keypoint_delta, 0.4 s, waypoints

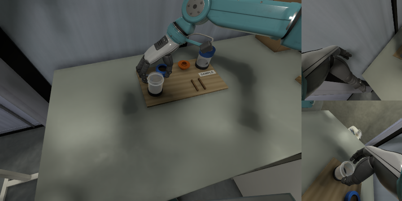R 18 349 348, 0 100 0, -98 0 -21, 63, tips 15 8 125, 21 85 125, 4 85 125. L -280 17 339, 0 100 0, 7 0 -100, 96, tips 15 12 123, 21 -106 124, 4 -106 125. Camera 1281, 0 82 57, 100 0 0

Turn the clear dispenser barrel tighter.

R502501500462500558536500442t500500500i500500500m500500500 L500500500
